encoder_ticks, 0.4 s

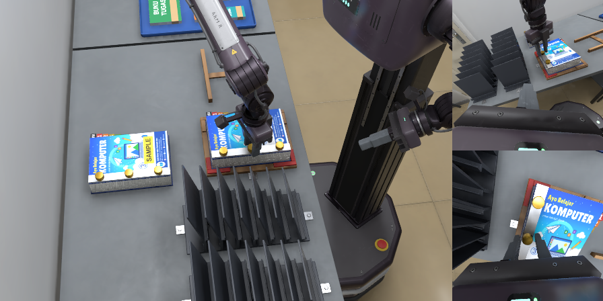R joints 78 24 -121 107 -58 -20 -2, 329 -83 81, 0 0 -100, -14 -99 0, 30. L joints -52 65 -63 133 54 8 162, 154 126 187, 75 -43 -51, -63 -69 -35, 0. Torso joints 876. Base. Camera 878 563 1252, -34 -47 -82, -81 58 0
2936,2322,674,3264,1385,1816,2029,30,1458,2791,1330,3566,2661,2143,3891,0,876,0,0,2048

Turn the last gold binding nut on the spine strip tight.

2998,2281,598,3273,1441,1852,1510,30,1458,2792,1330,3567,2661,2143,3890,0,876,0,0,2048
